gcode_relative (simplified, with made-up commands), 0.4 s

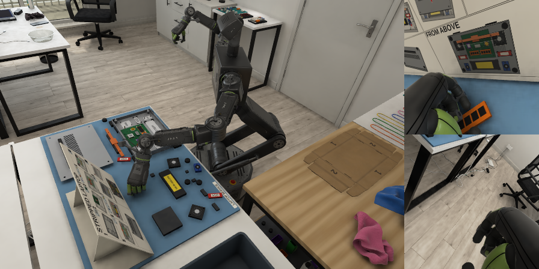R 303 -477 207, 0 0 -100, 76 64 0, 17, tips 17 24 107, 17 70 108, 7 43 74, -10 40 66, -21 39 59. L 491 652 5, 0 -1 -100, -31 -95 1, 15, tips 17 -26 107, 17 -68 108, 7 -43 74, -10 -40 66, -21 -39 59. Base. Camera 333 1417 954, -10 -76 -64, -99 7 7

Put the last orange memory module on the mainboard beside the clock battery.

T1 G91 G1 X0.0 Y0.0 Z0.0 A0.0 B0.0 C0.0 S17.6
T2 G91 G1 X0.0 Y0.0 Z0.0 A0.0 B0.0 C0.0 S9.0
T2 M100 (thumb) 0.0 1.6 0.0
T2 M100 (index) 1.1 2.4 -0.4
